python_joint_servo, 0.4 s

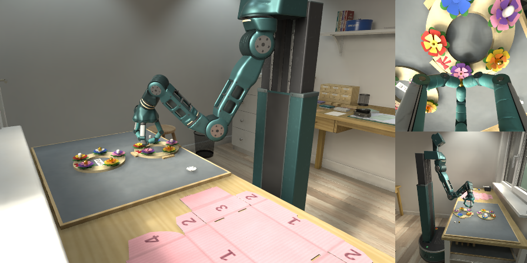R joints 24 21 115 -29 -105 -148, 433 -215 63, 0 0 -100, -32 95 0, 8, tips 0 -12 136, 11 6 135, -10 6 136. Torso joints 600. Base. Camera 892 741 416, -57 -77 -28, -81 59 0
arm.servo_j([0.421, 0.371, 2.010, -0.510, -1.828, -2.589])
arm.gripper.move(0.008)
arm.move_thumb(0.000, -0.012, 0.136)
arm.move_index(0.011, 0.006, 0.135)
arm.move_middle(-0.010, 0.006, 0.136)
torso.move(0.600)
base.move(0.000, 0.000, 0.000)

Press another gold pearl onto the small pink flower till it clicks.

arm.servo_j([0.427, 0.361, 2.008, -0.509, -1.817, -2.580])
arm.gripper.move(0.000)
arm.move_thumb(0.000, -0.008, 0.133)
arm.move_index(0.005, 0.003, 0.131)
arm.move_middle(-0.005, 0.003, 0.131)
